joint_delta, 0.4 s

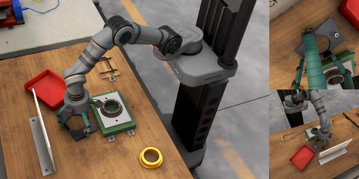R joints -21 8 52 83 -14 52 -16, 633 150 10, 0 0 -100, 26 -97 0, 128. Torso joints 780. Base. Camera 820 1041 1209, -30 -61 -73, -92 38 6

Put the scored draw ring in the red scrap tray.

R506489409506470601474472
